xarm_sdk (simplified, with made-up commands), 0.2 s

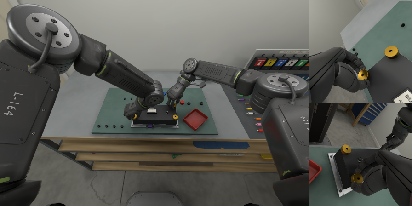R 532 -103 90, 0 0 -100, -61 80 0, 19, tips 13 23 105, 20 53 106, 5 54 105, -8 36 47, -18 35 43. L 459 98 90, 1 0 -100, -5 -100 0, 19, tips 12 -23 105, 20 -55 105, 5 -54 105, -8 -34 48, -18 -34 44. Base. Head 0 49. Camera 133 -1 560, 66 0 -75, 0 -100 0
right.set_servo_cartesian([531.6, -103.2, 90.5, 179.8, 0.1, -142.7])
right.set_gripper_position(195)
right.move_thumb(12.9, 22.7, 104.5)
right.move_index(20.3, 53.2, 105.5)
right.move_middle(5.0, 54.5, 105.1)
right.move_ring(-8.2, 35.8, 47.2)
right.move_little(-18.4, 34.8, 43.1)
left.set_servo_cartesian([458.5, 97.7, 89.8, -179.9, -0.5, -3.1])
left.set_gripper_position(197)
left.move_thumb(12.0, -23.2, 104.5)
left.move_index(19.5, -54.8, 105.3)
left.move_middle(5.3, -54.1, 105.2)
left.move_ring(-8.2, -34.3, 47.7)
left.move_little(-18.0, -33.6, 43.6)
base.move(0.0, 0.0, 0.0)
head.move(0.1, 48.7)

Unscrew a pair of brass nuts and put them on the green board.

right.set_servo_cartesian([531.3, -102.8, 90.6, 180.1, -0.2, -143.1])
right.set_gripper_position(38)
right.move_thumb(12.9, 33.7, 101.5)
right.move_index(19.2, 48.1, 104.0)
right.move_middle(5.0, 49.9, 103.6)
right.move_ring(-8.3, 35.5, 47.3)
right.move_little(-17.9, 34.4, 43.1)
left.set_servo_cartesian([458.4, 97.0, 91.0, -179.9, 0.0, -3.4])
left.set_gripper_position(38)
left.move_thumb(15.5, -34.2, 101.5)
left.move_index(18.9, -49.3, 103.8)
left.move_middle(5.2, -48.1, 103.1)
left.move_ring(-8.2, -35.3, 47.7)
left.move_little(-17.7, -33.6, 43.7)
base.move(-0.1, 0.0, 0.0)
head.move(0.0, 48.7)
